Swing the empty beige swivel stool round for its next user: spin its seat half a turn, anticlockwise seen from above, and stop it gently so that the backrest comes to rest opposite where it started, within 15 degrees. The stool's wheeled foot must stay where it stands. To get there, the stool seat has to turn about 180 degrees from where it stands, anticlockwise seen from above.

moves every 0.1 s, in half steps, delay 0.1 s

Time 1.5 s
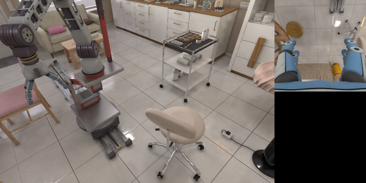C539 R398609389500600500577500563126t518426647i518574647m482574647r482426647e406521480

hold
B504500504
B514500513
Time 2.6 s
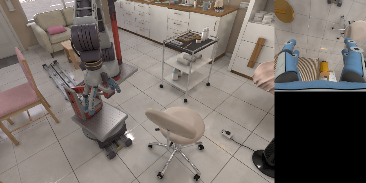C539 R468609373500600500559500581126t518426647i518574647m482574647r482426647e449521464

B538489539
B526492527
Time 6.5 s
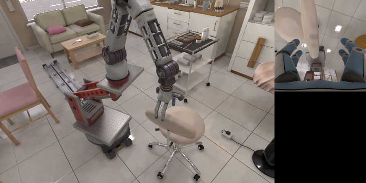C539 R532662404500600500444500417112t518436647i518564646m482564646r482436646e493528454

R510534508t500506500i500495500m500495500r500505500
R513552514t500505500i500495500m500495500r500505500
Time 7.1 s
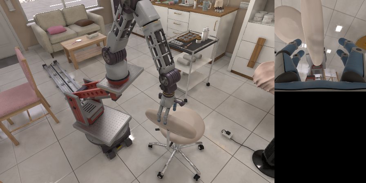C539 R536676408500600500444500417099t518442647i518557646m482557646r482443646e500534449

R511548516t500503499i500494500m500494500r500506500
R510534512500500500500i500494500m500494500r500506500
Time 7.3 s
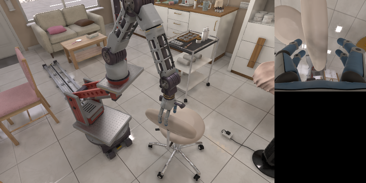C539 R537682410500600500444500417094t518443647i518553646m482553646r482447646e503537447

R505522507t500504500i500494500m500494500r500506500
R503510504t500504500i500494500m500494500r500506500
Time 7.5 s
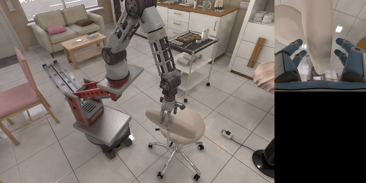C539 R538685411500600500444500417089t518445646i518550646m482550646r482450646e506539446

Rt500505500i500494500m500494500r500506500
Rt500505500i500494500m500494500r500506500
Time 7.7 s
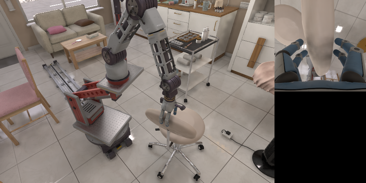C539 R538686412500600500444500417083t518448646i518546646m482546646r482454646e507540445

Rt500505500i500495500m500495500r500505500
Rt500505500i500495500m500495500r500505500
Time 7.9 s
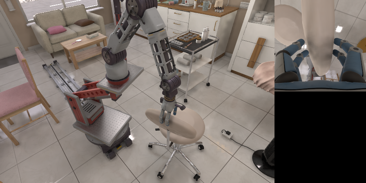C539 R538686412500600500444500417076t518451646i518543646m482543646r482457646e507540446

Rt500504500i500495500m500495500r500505500
Rt500505500i500495500m500495500r500505500
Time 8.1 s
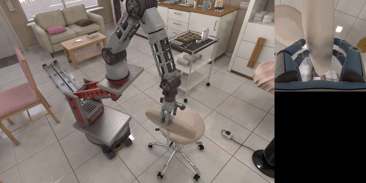C539 R538686412500600500444500417071t518454646i518540646m482540646r482460646e507540446

Rt500505500i500495500m500495500r500505500
Rt500505500i500495500m500495500r500505500
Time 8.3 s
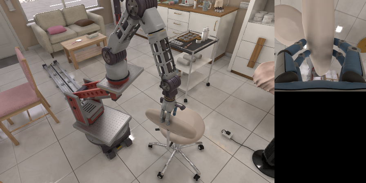C539 R538686412500600500444500417066t518456646i518538646m482538646r482462646e507540446

Rt500505500i500500501m500500501r500505500
Rt500505500i500501500m500501500r500499500
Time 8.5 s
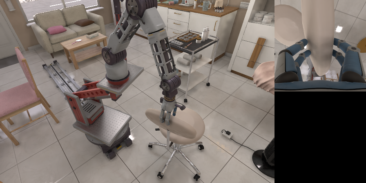C539 R538686412500600500444500417061t518459646i518537646m482537646r482463646e507540445

Rt500505500r500499500
Rt500505500
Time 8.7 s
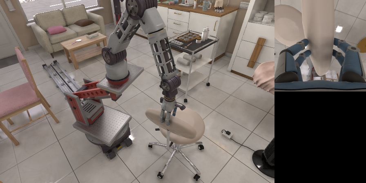C539 R538686412500600500444500417059t518462646i518538647m482538647r482463646e507540446

Rt500505500
Rt500502500i500495500m500495500r500504500
R507500495500496500500t500505499i500490499m500490499r500510499
R518502487500492500500t500509499i500485498m500485498r500515498
